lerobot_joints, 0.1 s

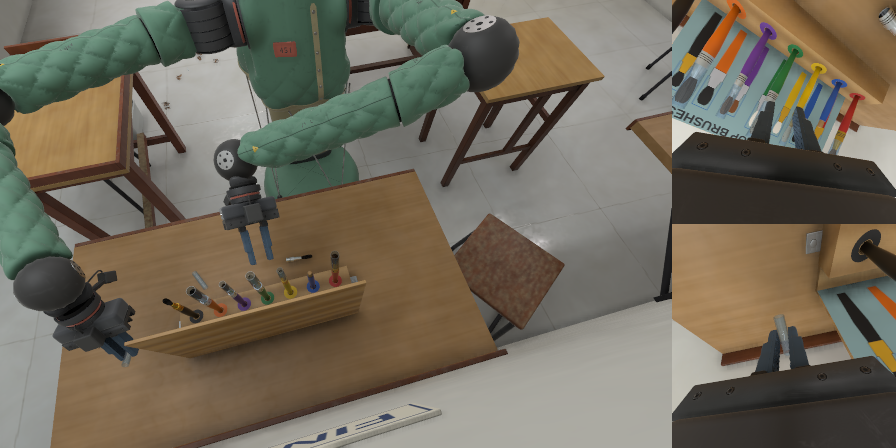R joints 103 68 -104 97 85 -61 26, 863 -521 114, 46 9 -89, -8 100 6, 13. L joints 109 5 -108 108 47 -85 -50, 750 -219 164, 84 1 -54, -18 95 -27, 27. Torso joints 531. Base. Camera 1032 -122 807, -44 11 -89, 25 97 0
{"right_j1.pos": 103.2, "right_j2.pos": 68.4, "right_j3.pos": -104.0, "right_j4.pos": 96.6, "right_j5.pos": 85.4, "right_j6.pos": -61.1, "right_j7.pos": 26.3, "right_grip.pos": 12, "left_j1.pos": 109.1, "left_j2.pos": 5.2, "left_j3.pos": -107.8, "left_j4.pos": 107.8, "left_j5.pos": 46.6, "left_j6.pos": -85.3, "left_j7.pos": -50.0, "left_grip.pos": 24, "t1.pos": 530.8, "forward.pos": 0.0, "left.pos": 0.0, "turn_left.pos": 0.0}

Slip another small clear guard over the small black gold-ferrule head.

{"right_j1.pos": 103.6, "right_j2.pos": 72.2, "right_j3.pos": -102.5, "right_j4.pos": 103.2, "right_j5.pos": 77.9, "right_j6.pos": -55.9, "right_j7.pos": 31.9, "right_grip.pos": 10, "left_j1.pos": 106.7, "left_j2.pos": 7.3, "left_j3.pos": -104.5, "left_j4.pos": 107.9, "left_j5.pos": 50.8, "left_j6.pos": -85.1, "left_j7.pos": -46.6, "left_grip.pos": 24, "t1.pos": 530.5, "forward.pos": 0.0, "left.pos": 0.0, "turn_left.pos": 0.0}
